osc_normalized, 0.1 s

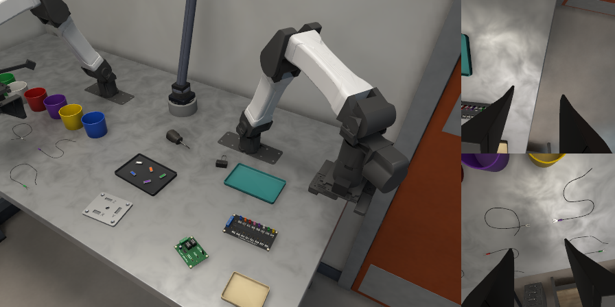R 397 -296 968, 1 3 -100, 2 100 3, 75. L 198 616 957, -5 -3 -100, 3 100 -3, 68. Camera 800 672 1549, -65 -38 -66, -52 86 1

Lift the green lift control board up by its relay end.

[0.000, 0.000, 0.000, 0.000, 0.000, 0.000, -1.00, 0.070, -0.023, 0.004, 0.016, 0.016, -0.100, -0.81]
